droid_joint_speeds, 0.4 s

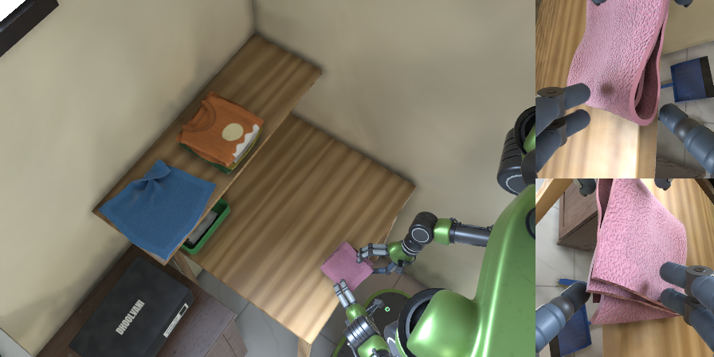R joints -15 -35 104 28 -62 -23, 283 -62 815, 61 58 -54, 66 0 75, 55, tips 0 -37 146, 12 35 146, -12 36 146. L joints -27 -36 104 23 -54 -8, 289 50 818, 67 -53 -52, -62 0 -79, 54, tips 0 36 146, 12 -35 147, -12 -35 147. Torso joints 735. Base. Camera 183 499 2493, 28 -34 -90, -81 -58 -4

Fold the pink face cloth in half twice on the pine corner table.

[-0.29, -0.07, 0.18, -0.16, 0.12, 0.39, 0.56, 0.000, 0.000, 0.000, 0.000, 0.000, 0.000, 0.000, 0.000, 0.000, 0.03, -0.01, 0.09, 0.00, -0.07, -0.01, 0.57, 0.000, 0.000, 0.000, 0.000, 0.000, 0.000, 0.000, 0.000, 0.000, 0.000, 0.000, 0.000, 0.000]
